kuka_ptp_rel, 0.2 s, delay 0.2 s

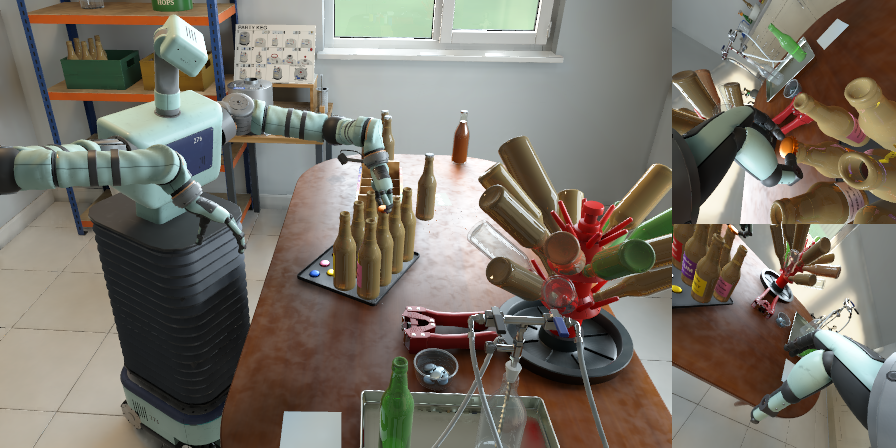R joints 113 97 -92 129 -112 63 -154, 469 -243 278, 0 0 -100, 94 34 1, 81, tips 13 -10 103, 18 89 104, 3 90 105. L joints 75 50 -41 86 91 -88 31, 639 169 229, 8 11 -99, -80 60 1, 14, tips 14 -21 91, 14 -57 92, 5 -38 53. Torso joints 195. Base. Camera 1241 -951 899, -49 72 -49, 83 56 0

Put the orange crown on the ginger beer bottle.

R: PTP_REL {A1 0.01, A2 0.05, A3 0.01, A4 0.06, A5 -0.01, A6 0.01, A7 0.01}
L: PTP_REL {A1 -0.01, A2 0.03, A3 0.00, A4 0.08, A5 0.00, A6 -0.02, A7 0.06}
L: GRIP(23.6)
L: SET_thumb({thumb_x -0.1, thumb_y 4.7, thumb_z 0.5})
L: SET_index({index_x -1.0, index_y -5.9, index_z -0.3})
L: SET_middle({middle_x 0.0, middle_y 0.0, middle_z 1.1})
